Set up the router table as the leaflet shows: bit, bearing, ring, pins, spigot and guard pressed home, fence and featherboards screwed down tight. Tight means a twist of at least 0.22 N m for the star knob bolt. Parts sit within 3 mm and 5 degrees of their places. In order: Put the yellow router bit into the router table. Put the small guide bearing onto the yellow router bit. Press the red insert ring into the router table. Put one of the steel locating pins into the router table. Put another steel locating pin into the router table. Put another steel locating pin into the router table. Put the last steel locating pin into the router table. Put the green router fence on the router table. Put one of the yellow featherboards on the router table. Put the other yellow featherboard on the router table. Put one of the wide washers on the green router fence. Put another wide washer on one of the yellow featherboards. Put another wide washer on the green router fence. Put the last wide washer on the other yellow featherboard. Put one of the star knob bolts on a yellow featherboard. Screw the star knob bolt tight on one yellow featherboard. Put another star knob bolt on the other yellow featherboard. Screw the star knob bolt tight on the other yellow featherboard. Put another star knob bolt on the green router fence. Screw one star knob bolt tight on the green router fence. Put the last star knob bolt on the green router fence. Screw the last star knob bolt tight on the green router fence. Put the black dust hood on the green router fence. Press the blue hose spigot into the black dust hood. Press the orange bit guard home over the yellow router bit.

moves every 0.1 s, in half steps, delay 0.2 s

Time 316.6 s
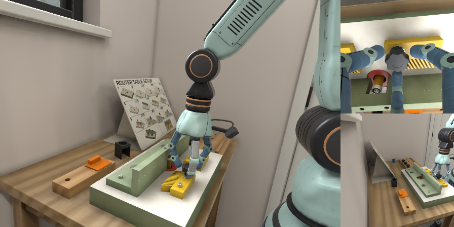C514 R520562369500600500420500440042t500471646i525514646m475514647e574433352

R500500500500384500500
R500500500500382500500
R500500500500382500500
R500500500500382502500
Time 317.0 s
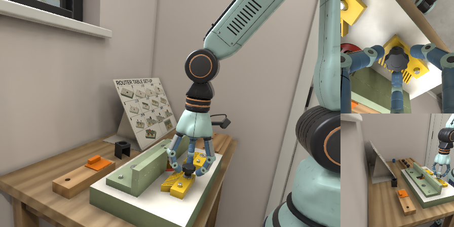C514 R520562369500600500496500400042t500471646i525514646m475514647e574433352

R500500500500386502500
R500500500500414500500
R500500500500462500500
hold
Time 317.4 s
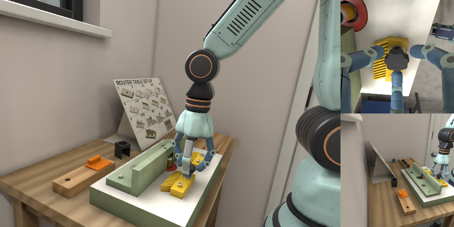C514 R520562369500600500575500434042t500471646i525514646m475514647e574433352

hold
R500500500500500500500t500506500i494497500m506497500
Rt500511500i490494500m510494500
Rt500511500
